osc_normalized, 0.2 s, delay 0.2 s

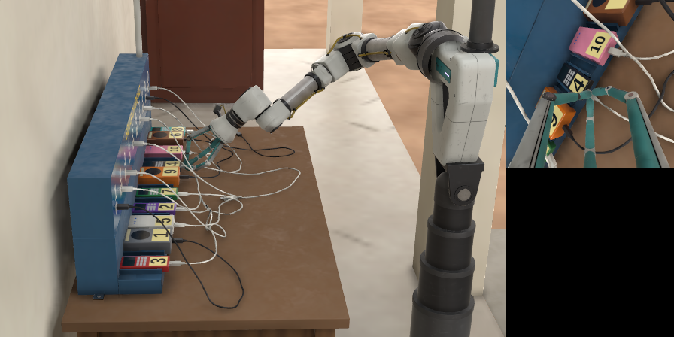R 682 -437 57, 68 -16 -72, -72 3 -69, 4, tips 0 -2 197, 10 6 199, -9 6 198. Base. Camera 664 1859 1052, -7 -91 -40, -100 8 0

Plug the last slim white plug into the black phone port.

[0.000, 0.000, 0.000, 0.000, 0.000, 0.000, 0.91, 0.000, -0.023, 0.001, 0.052, 0.019, 0.015, -0.048, 0.021, 0.015, 0.000, 0.000, 0.000]
